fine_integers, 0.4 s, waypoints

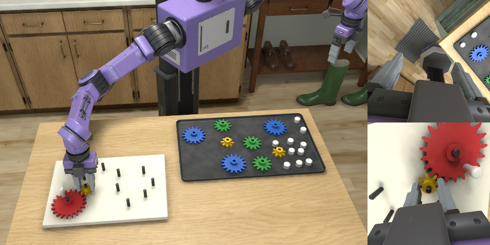R 301 -740 916, 11 -8 -99, -61 -79 0, 33. L 556 211 1125, 0 0 -100, 0 -100 0, 94. Base. Camera 1094 -1007 1912, -55 48 -68, 66 75 -1
30145,-74039,91595,29239,-10000,2037,3272,55591,21130,112467,-31414,-1,-3,9400,0,0,0

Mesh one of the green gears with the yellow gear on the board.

30431,-71655,96380,29276,-10009,1896,3572,55596,21132,112459,-31415,0,-3,9400,1,1,1
